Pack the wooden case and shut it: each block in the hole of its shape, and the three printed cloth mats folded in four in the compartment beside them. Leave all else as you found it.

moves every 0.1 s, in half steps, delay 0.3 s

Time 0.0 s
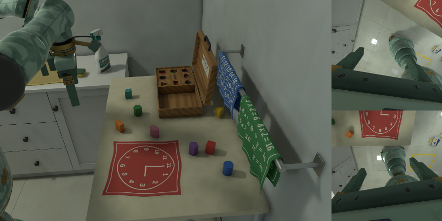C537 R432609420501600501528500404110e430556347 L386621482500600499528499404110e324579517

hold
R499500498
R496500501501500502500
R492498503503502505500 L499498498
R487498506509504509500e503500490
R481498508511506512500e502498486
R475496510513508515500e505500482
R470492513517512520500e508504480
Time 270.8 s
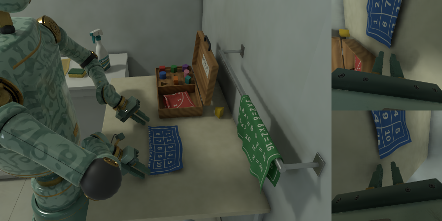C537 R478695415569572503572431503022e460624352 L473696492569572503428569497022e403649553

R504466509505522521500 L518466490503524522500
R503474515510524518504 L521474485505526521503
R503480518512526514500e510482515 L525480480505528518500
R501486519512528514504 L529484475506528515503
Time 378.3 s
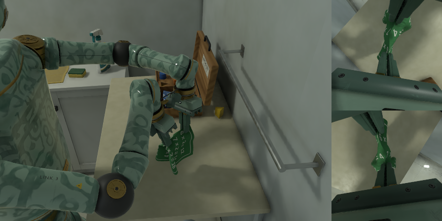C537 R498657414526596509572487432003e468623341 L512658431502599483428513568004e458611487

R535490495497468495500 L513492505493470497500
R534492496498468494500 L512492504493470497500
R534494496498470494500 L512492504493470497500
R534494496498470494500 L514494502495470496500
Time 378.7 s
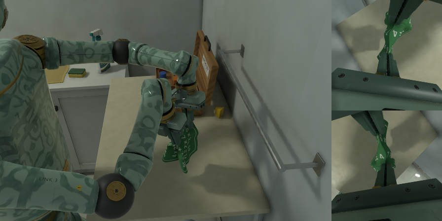C537 R506655413525596512586484451003e469622340 L516656432507598479415517549004e457610489

R535494497498468494500 L514496502495470496500
R535496497498468494500 L513496501495470496500
R534496500498470494500 L511496502495470496500
R534496500498470494500 L510496500495470496500
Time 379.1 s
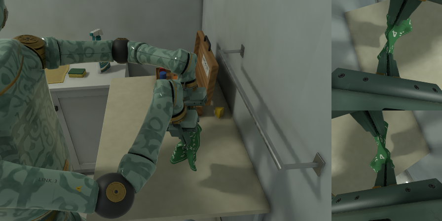C537 R514654412525595517594480473003e469622340 L519655433515596477406521527004e456610491

R530496501499472496500 L510496500495474496500
R526498499499478496500 L510496500498478497500
R519498499501484494500 L507498500498484497500
R510498500500490497500 L504498499499490498500
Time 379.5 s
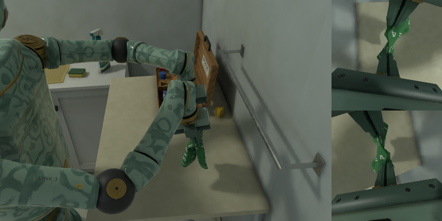C537 R521653412524595521597476496003e469621342 L522654433523595478403524505004e456610492

hold
R500498500500498500500 L500498500500498500500
hold
hold
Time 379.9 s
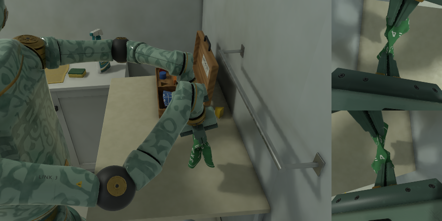C537 R525653412523594524596474506003e469620343 L524654433526594479404526494004e456610492

hold
hold
hold
R497498500
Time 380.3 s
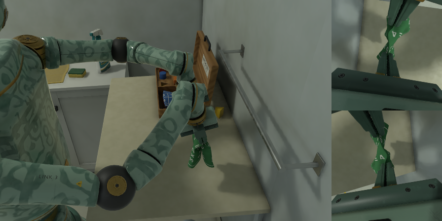C537 R525653412523594524596474507003e469620343 L524654433527594479404526493004e456610492

hold
hold
hold
hold
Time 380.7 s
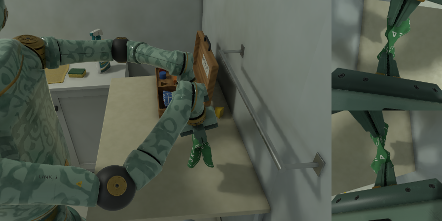C537 R525653412523594524596474507003e469620343 L524654433527594479404526493004e456610492

hold
hold
hold
B500503500
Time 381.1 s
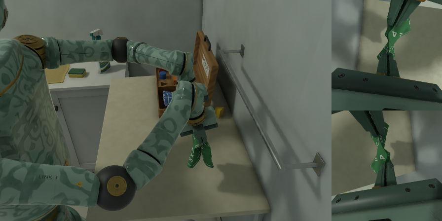C537 R525653412523594524596474507003e469620343 L524654433527594479404526493004e456610492

B500510500
B500517500
B500523500
L498500504 B500529500
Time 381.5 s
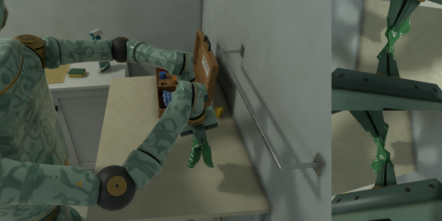C537 R525653413523594524596474507003e469620344 L524654434527594480404526494004e456610492

B500535500
B500540501
B500545501
B500549500
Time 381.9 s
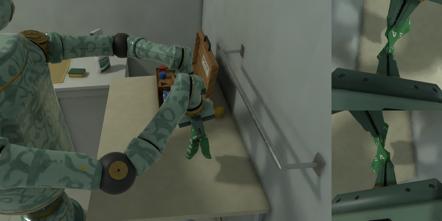C537 R524653424523594524596474507003e469620353 L523654445527594479404526494004e455610502

B500552500
B500555501
B500556501
B500557500
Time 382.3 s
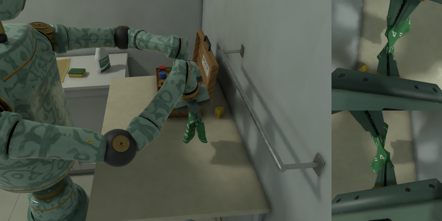C537 R523653445523594524596474507003e468620373 L522654466527594479404526493004e454610522

B500558500
B500557500
B500555501
B500552501
